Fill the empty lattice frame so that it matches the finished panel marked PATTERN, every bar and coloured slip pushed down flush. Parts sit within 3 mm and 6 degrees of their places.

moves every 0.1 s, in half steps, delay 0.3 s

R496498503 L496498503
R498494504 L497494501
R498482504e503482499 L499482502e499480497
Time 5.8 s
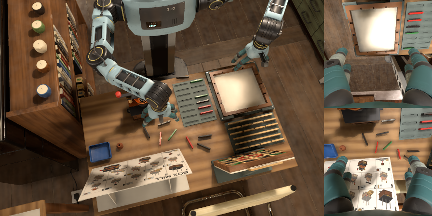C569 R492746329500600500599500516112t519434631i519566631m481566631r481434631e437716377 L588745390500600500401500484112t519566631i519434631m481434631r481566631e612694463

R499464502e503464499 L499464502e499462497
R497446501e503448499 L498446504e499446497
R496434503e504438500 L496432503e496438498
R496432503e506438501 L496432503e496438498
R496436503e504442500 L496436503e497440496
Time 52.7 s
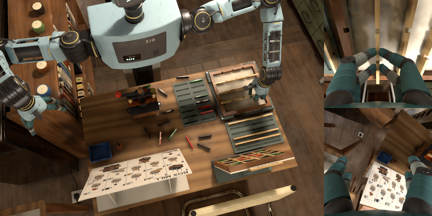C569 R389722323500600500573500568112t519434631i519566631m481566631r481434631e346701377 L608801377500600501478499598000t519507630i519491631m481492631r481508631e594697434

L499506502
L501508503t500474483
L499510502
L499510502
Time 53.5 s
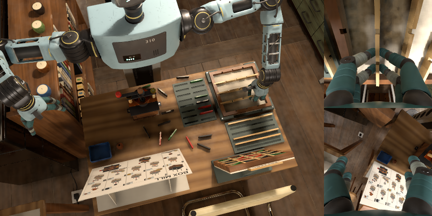C569 R389722323500600500573500568112t519434631i519566631m481566631r481434631e346701377 L608804377500600501478499598000t519507630i519491631m481492631r481508631e595698432

hold
hold
Lt500483491i500529480m500529481r500472482
Lt500497499i500506498m500505498r500495498
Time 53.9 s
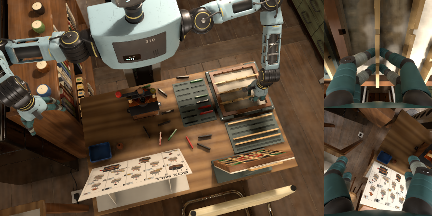C569 R389722323500600500573500568112t519434631i519566631m481566631r481434631e346701377 L608805377500600500478500598000t519507630i519491631m481492631r481508630e595698432

Lt500502500i500498500m500498500r500502500
Lt500504500i500497500m500497500r500504500
Lt500506500i500494500m500494500r500507500
Lt500508501i500494500m500494500r500507500
Lt500505501r500505500
Li500498500m500498500
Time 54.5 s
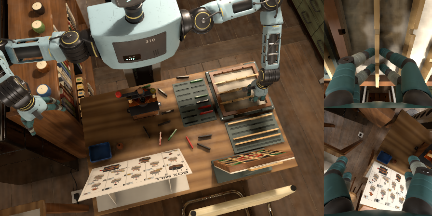C569 R389722323500600500573500568112t519434631i519566631m481566631r481434631e346701377 L608805377500600500478500598006t519510630i519488631m481488631r481511631e595698432

hold
L502498501
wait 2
L499498502
hold
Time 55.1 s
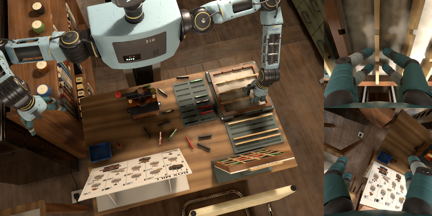C569 R389722323500600500573500568112t519434631i519566631m481566631r481434631e346701377 L608805377500600500478500598017t519516631i519483632m481483631r481517631e595698432

hold
L497482501
L494466494
L482448472
L465442447i500502500m500501500
L445450414t500496498i500508497m500507497r500494498
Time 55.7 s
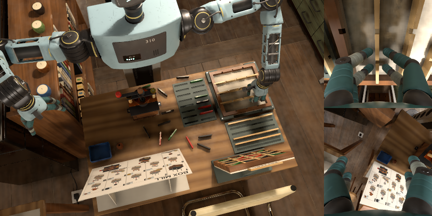C569 R389722323500600500573500568112t519434631i519566631m481566631r481434631e346701377 L608804377500600500478500598017t519516631i519483632m481483631r481517631e595698433

L431466388t500498500i500502500m500502500r500498500
L421484373t500495498i500508497m500508497r500492497
L423498374499498502500t500491497i500514494m500514494r500486494
L435514396t500499500i500503499m500502499r500498499
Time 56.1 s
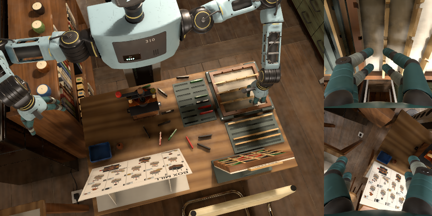C569 R389722323500600500573500568112t519434631i519566631m481566631r481434631e346701377 L602795368501600500478500598012t519515630i519487631m481486630r481515630e596699430

L453528428t500504502i500494502m500494502r500505502
L472528461r500508504
L487520483
hold
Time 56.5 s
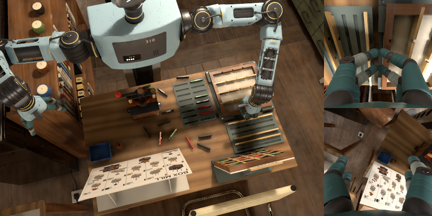C569 R389722322500600500573500568112t519434631i519566631m481566631r481434631e346701377 L591795348500600500477500597000t519510629i519494628m481493628r481508628e598709416

Lm500499501
hold
hold
L524502508
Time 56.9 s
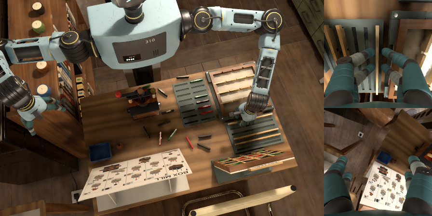C569 R389722323500600500573500568112t519434631i519566631m481566631r481434631e346701377 L588799345500600500477500597013t519515631i519486631m481486630r481514631e598711413

L546504512
L568508516
L570512516
L554514512501502498500
L528518508
